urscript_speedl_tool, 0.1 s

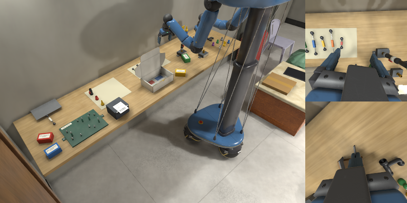R 408 1127 2078, -7 97 25, 96 0 29, 2. L 58 975 1740, -12 97 23, 88 0 48, 94. Base. Camera 2049, -3 70 71, 100 4 0

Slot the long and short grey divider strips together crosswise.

speedl(in_tool([0.000, 0.000, 0.000, 0.00, 0.00, 0.00]), a=5) # right
rq_move(254) # right
speedl(in_tool([0.000, 0.000, 0.000, 0.00, 0.00, 0.00]), a=5) # left
rq_move(0) # left
set_base([0.000, 0.000, 0.00])
